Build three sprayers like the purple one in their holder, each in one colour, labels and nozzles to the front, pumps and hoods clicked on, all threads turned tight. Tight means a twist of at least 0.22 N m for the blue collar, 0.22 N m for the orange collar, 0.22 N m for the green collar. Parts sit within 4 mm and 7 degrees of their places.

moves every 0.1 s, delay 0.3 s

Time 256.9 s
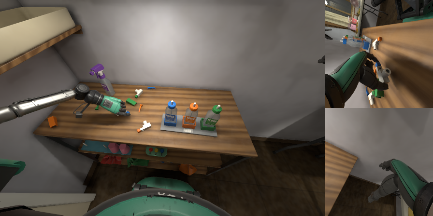C552 R635547328500600500527500596096t515488623i521606624m504606625r487607622l472604602e628529225 L441623345525586544413500550052t515500625i516412626m506455563r490457556l478458551e382548268

L499514498498500501500
L500515498498500501500
L501511499
L500506500
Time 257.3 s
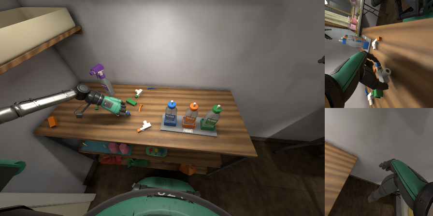C552 R635547328500600500527500596096t515488623i521606624m504606625r487607622l472604602e628529225 L441626345525587543413500549052t516501625i515412626m506455563r490457556l478458551e383549268

hold
hold
hold
Lt500491501i501508500
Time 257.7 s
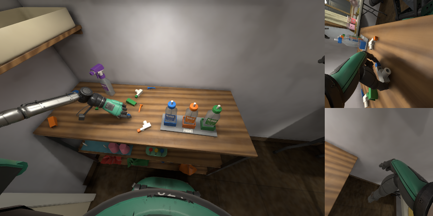C552 R635547328500600500527500596096t515488623i521606624m504606625r487607622l472604602e628529225 L441629344524587542413500549052t516501625i514412626m506455563r490457556l478458551e384550269

Lt499500500i500501500
Lt500501500i500499500
Lt500502500i500499500
Lt501502500i500498500
Lt500502500i500497500
Lt500507499i500489500m500501504r500502504l501502502
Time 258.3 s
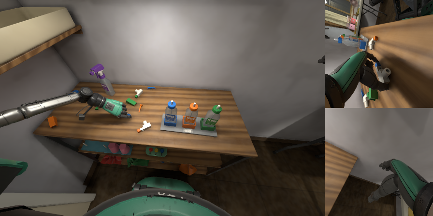C552 R635547328500600500527500596096t515488623i521606624m504606625r487607622l472604602e628529225 L441629344524587542413500549055t516503625i514410626m506455563r490457556l478458551e384550269

Lt499505499m500500506l500501503
Lt499503500m500500506r500502507l501502506
Lt499499500m500500506l500500504
Lm500501505r500501504l500500502
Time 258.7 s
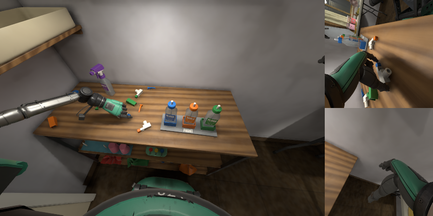C552 R635547328500600500527500596096t515488623i521606624m504606625r487607622l472604602e628529225 L441629344524587542413500549066t516509624i514400625m506456566r490459559l478459553e384550269

Lm500501504l500500502
Lr500500502
Lm500500501
Lm500500501r500500502l500500501
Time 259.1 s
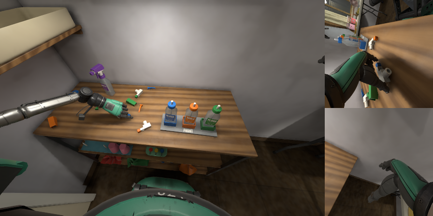C552 R635547328500600500527500596096t515488623i521606624m504606625r487607622l472604602e628529225 L441629344524587542413500549065t515508624i514401626m506456573r490460564l478460557e384550269

L499493498t500501500
L497481495l500501501
L496475494500495500500
L498479495499489501500
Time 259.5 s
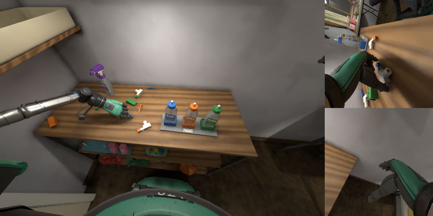C552 R635547328500600500527500596096t515488623i521606624m504606625r487607622l472604602e628529225 L441628344524587542413500549064t515508624i514401626m506457574r490460566l478460559e384550269

L500486496497480504500
L502488499495471507500
L504488501494466507500
L505489502493464506500
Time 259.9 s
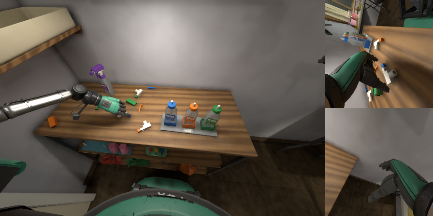C552 R635547328500600500527500596096t515488623i521606624m504606625r487607622l472604602e629529225 L440620342515589544407498536065t515508624i514401626m506457574r490460566l478461559e379544263

L504491502491463505500
L503492504489461503500e502495507
L502493505488458500500
L501495506488456497500
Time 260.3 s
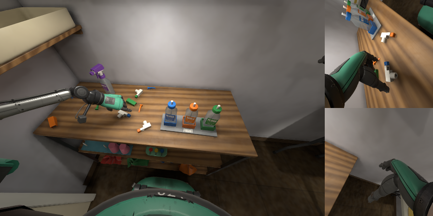C552 R635547328500600500527500596096t515488623i521606624m504606625r487607622l472604602e628529225 L440616343486593535401490488064t515508624i514401626m506457574r490460566l478461559e378541261

L500497505489455495500
L500498505491456492500
L500499504493456491500
L499501503496456490500
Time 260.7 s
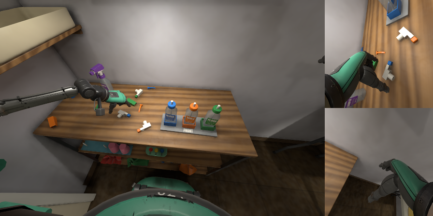C552 R635547328500600500527500596096t515488623i521606624m504606625r487607622l472604602e628529225 L440615344477597507425486436064t515508624i514401626m506457574r490460566l478461559e379540265

L499502502498455491500
L499504502501455492500e503504504
L499505502503455493500e505506507
L500506501504455496500e508508512
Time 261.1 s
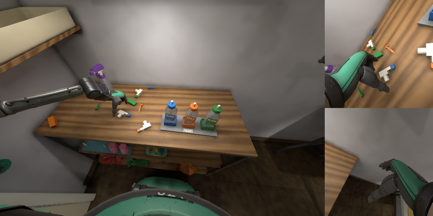C552 R635547328500600500527500596096t515488623i521606624m504606625r487607622l472604602e628529225 L440615344490599491467488406064t515508624i514401626m506457574r490460566l478461559e380542266

L500508500504454498500e513515517
L501508501505455501500e518518521
L501510501504457503500
L501509500502463504500
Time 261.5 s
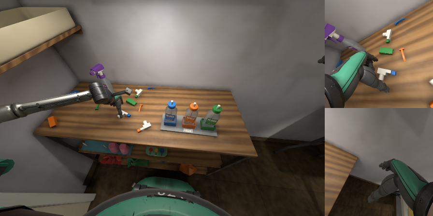C552 R635547328500600500527500596096t515488623i521606624m504606625r487607622l472604602e628529225 L440617345505600495536493407064t515508624i514401626m506457574r490460566l478461559e383546271

L501509500501470504500
L501508500500476503500
L501508500499480502500
L500506500499487502500
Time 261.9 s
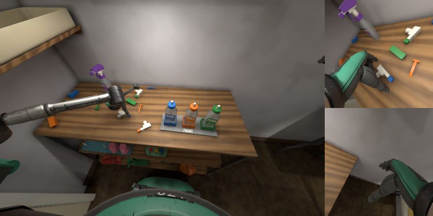C552 R635547328500600500527500596096t515488623i521606624m504606625r487607622l472604602e628529225 L440621346503600501575499434064t515508624i514401626m506457574r490460566l478461559e390552277

L500502500
L500500500500499500500
hold
hold
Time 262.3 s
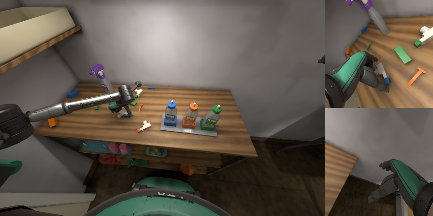C552 R635547328500600500527500596096t515488623i521606624m504606625r487607622l472604602e628529225 L441623346499600501589501455064t515508624i514401626m506457574r490460566l478461559e397557283

L500505500
L500511500
L500515500e503503502
L500514500
L500508500
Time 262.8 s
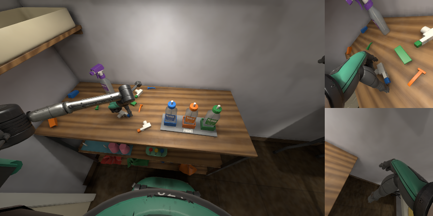C552 R635547328500600500527500596096t515488623i521606624m504606625r487607622l472604602e628529225 L441625346500600501589500455064t515508624i514401626m506457574r490460566l478461559e398558283

hold
L500500499
Lt500495500i500502500
L500500500
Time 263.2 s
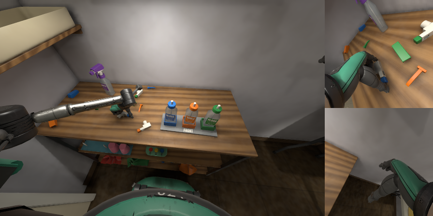C552 R635547328500600500527500596096t515488623i521606624m504606625r487607622l472604602e628529225 L441629346500600501589500455064t515508624i514401626m506457574r490460566l478461559e399559283

Lt500495500
Lt500496500i500498499
Li500495499
Lt500490502i500503501m500500498r500499498l501500499
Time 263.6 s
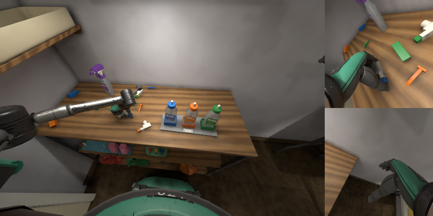C552 R635547328500600500527500596096t515488623i521606624m504606625r487607622l472604602e628529225 L441629346500600501589500455057t515504624i515406627m506457574r490460566l478461559e399559283

Lt501484502i501512502m500500497r500500497l501499497
Lt501481501i501516502m500500497
Lm500500497r500500497
Lm500500497r500500497l500500498
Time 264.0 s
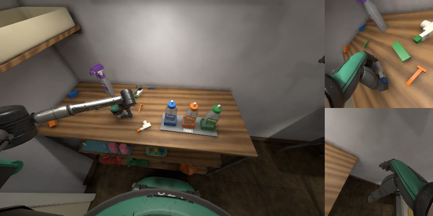C552 R635547328500600500527500596096t515488623i521606624m504606625r487607622l472604602e628529225 L441629346500600501589500455053t515499625i515405627m506457573r490460565l479461559e399559283

Lm500500497l500500498
Lt500484500m500500497r499500497l500500498
Lm500500497l500499498
L500494500m500500497r500500497l500499498
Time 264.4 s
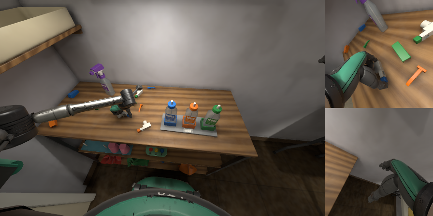C552 R635547328500600500527500596096t515488623i521606624m504606625r487607622l472604602e628529225 L441629346500600501589500455050t515497626i515407627m506457568r491460561l479460555e399559283

L500482500
L501473500499499499500m500500497r500499498l500499498
L504471500498498496500
L511469501495496491500
L523463503491493484500t501484500m500499499r500499499l500500499
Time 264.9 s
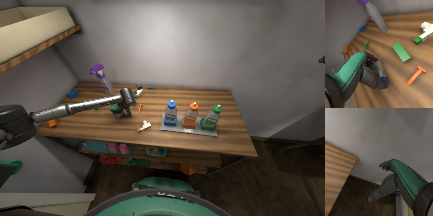C552 R635547328500600500527500596096t515488623i521606624m504606625r487607622l472604602e628529225 L441625346500600501589500455050t515497625i515407627m506456565r490460558l478459553e397557283

L535457505488491478500e509490513
L542455504486490473500e512491515
L546454502485490470500r499498499e514494514
L546455500484491469500
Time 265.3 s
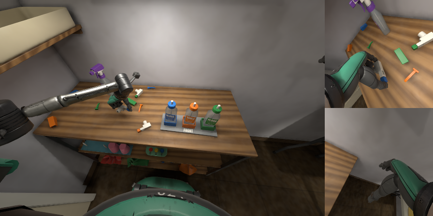C552 R635547328500600500527500596096t515488623i521606624m504606625r487607622l472604602e629529225 L448611346517598493591482462050t515497625i515407627m506456563r490459557l478458551e399553286

L546454498484493467500
L545454495484495465500
L542454492486499465500
L538453488489504465500
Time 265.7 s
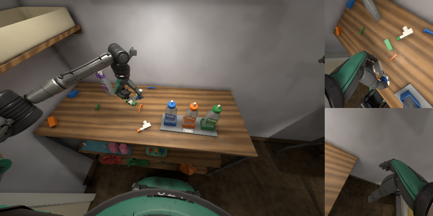C552 R635547328500600500527500596096t515488623i521606624m504606625r487607622l472604602e628529225 L468592346556580478578440481050t515497625i515407627m506456563r490457556l478458551e404552290

L532457486494508468500
L522466487499510474500
L516472487506512479500
L513473485514514480500
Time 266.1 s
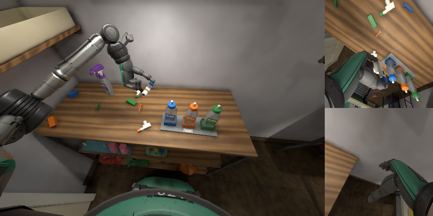C552 R635547328500600500527500596096t515488623i521606624m504606625r487607622l472604602e628529225 L485571342585540466540409494050t515497625i515407627m506456563r489457556l478458551e406555291

L513473483522515480500
L512476482530515481500
L511483483536512481500
L511491485539507480500e479515472
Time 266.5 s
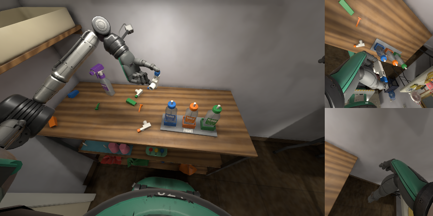C552 R635547328500600500527500596096t515488623i521606624m504606625r487607622l472604602e628529225 L492560336587520455513403482050t515497625i515407627m506456563r489457556l478458551e406558289

L512499488539502479500e478520464
L513506490538497478500e482526458
L515515491536494476500t502485500i500514501
L516525493533492475500
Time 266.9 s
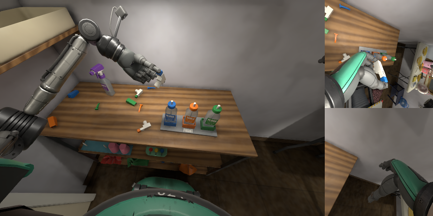C552 R635547328500600500527500596096t515488623i521606624m504606625r487607622l472604602e628529225 L497553329584521451479428433050t515497625i515407627m506456563r489457556l478458551e398565278

L514531495526492477500
L510532497518493482500
L506531500512495486500
L504531500508497489500
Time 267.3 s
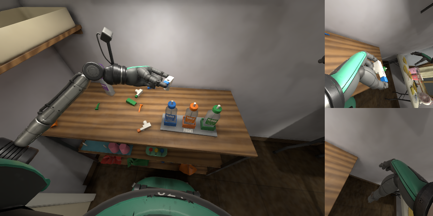C552 R635547328500600500526500596096t515488623i521606624m504606625r487607622l472604602e629529225 L504559326593513467470478407050t516497625i515408627m506456563r489457556l478458551e397580259

L502527500506498492500
L502515499
hold
hold
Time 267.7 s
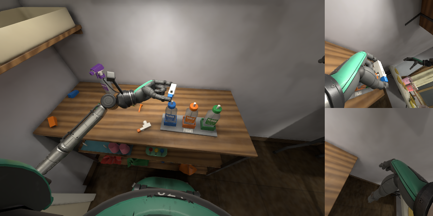C552 R635547328500600500527500596096t515488623i521606624m504606625r487607622l472604602e628529225 L506571326596500473473499404050t516497625i515408627m506456563r489457556l478458551e407592247

Lt500484500
L500502500
L500507500499500501500
L500511499
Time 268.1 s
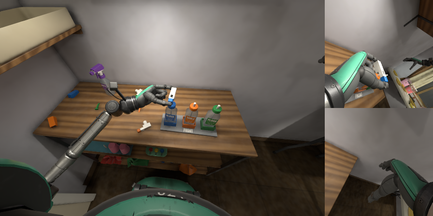C552 R635547328500600500527500596096t515488623i521606624m504606625r487607622l472604602e628529225 L507574326596498474474501404050t516497625i515408627m506456563r489457556l478458551e408592246

L500512499
L500511500
L500511500500500501500
L500508500
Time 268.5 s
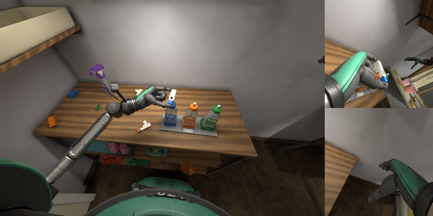C552 R635547328500600500527500596096t515488623i521606624m504606625r487607622l472604602e628529225 L507577326596499474474500404050t516497625i515407627m506456563r489457556l478458551e409593245

Lt499485500
L500501500
hold
hold
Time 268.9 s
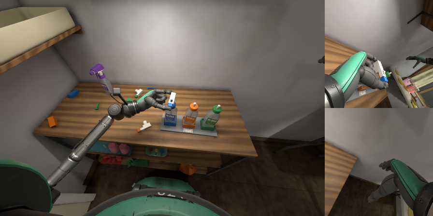C552 R635547328500600500527500596096t515488623i521606624m504606625r487607622l472604602e628529225 L507581326597500474474500403050t516497625i515407627m506456563r489457556l478458551e410594244

Lt500491500i501507501
Lt500499500i500501500
Lt500501500i500499500
Lt500501500i499499500
Lt500502500i500498500
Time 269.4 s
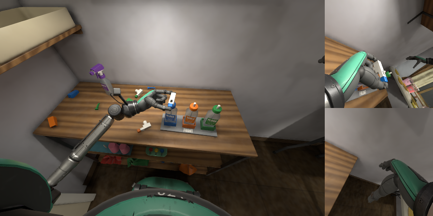C552 R635547328500600500527500596096t515488623i521606624m504606625r487607622l472604602e628529225 L507581326596500474474500404052t515498625i515406627m506456563r489457556l478458551e410594244

Lt500502501i500498500
Lt500510499i500493498m500501504r500501502l500501501
Lt500510499i500492498m500501506r500502506l501502505
Lm500500507r500501504l500501504
Lt500504499i500495498m500500506r501503504l501501503
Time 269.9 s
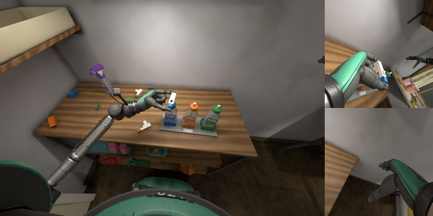C552 R635547328500600500527500596096t515488623i521606624m504606625r487607622l472604602e628529225 L507581326596500474474500403058t515503625i515403626m506456563r489457556l478459551e410594244

Li500499500m500500505r501502504l501502503
Li500499500m500500504
Lr500500502l501501503
Lr500500502
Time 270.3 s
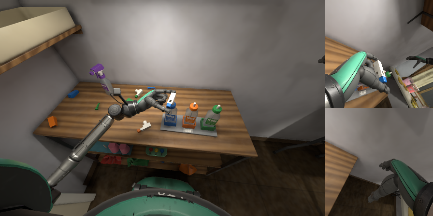C552 R635547328500600500527500596096t515488623i521606624m504606625r487607622l472604602e628529225 L507581326596500474474500404070t515511623i515396624m506456572r490460562l478461556e410594244

L500498500501500504500
L500495499504501514500l500499501
L501491499507501525500r499499501
L502488499510501535500l500499501e468463541
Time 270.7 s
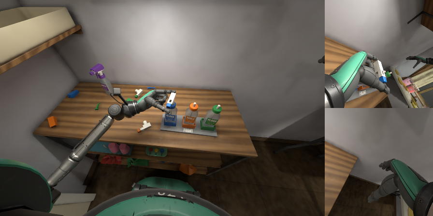C552 R635547328500600500527500596096t515488623i521606624m504606625r487607622l472604602e628529225 L507581326596501474474500404070t515511623i515396624m506456574r491461565l479462559e409593244

L503486499512501541500e485469544
L504486500513500543500e502476548
L504486500513499543500
L505488500513499544500
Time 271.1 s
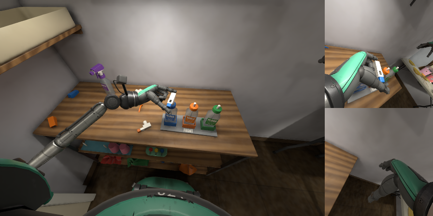C552 R635547328500600500527500596096t515488623i521606624m504606625r487607622l472604602e629529225 L508578326585546475472500404070t515511623i515396624m506456574r490460566l479461560e399581259

L505488499513500544500
L506489499513500543500
L506491497511500538500
L504493495508501530500
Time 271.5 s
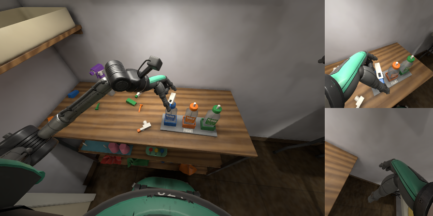C552 R635547328500600500527500596096t515488623i521606624m504606625r487607622l472604602e628529225 L508575326550586487474500403070t515511623i515396624m506456574r490460566l479461560e404574276

L500496488505501519500i500501500
L494498478502500509500t500488503i500513503m500500499r500500499l500500499e505492506
L492502475t500499500i500501500m500500501r501500500l501500500e494495500
L494508483t500499500e491499497
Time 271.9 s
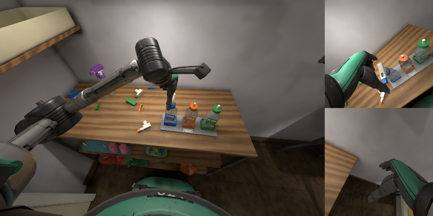C552 R635547328500600500527500596096t515488623i521606624m504606625r487607622l472604602e628529225 L507572324502600501474501403069t515511623i515397625m506456574r490460566l479461560e423562296

L498513492i500491498m500500501
L500513497
L500512498i500496499r499500500
L499514498
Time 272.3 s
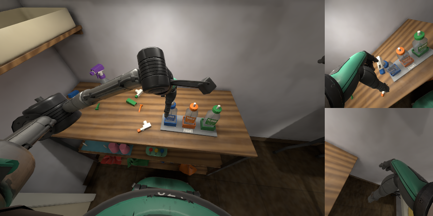C552 R635547328500600500527500596096t515488623i521606624m504606625r487607622l472604602e629529225 L505575317500600501474501403063t515508624i515402626m506456575r491460566l479461560e421562295

L498516498
L498519499
L499520500i502506502
L499518501i503509503
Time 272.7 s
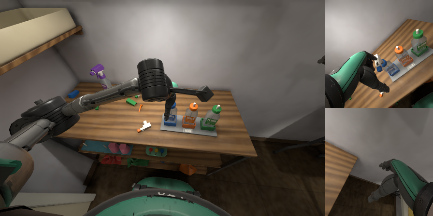C551 R635547328500600500527500596096t515488623i521606624m504606625r487607622l472604602e628529226 L506577317501600504474504403068t515508624i514394624m506456575r490460566l479461560e420563295

Li503513505
Li504516506
Li504518506
Li504520506
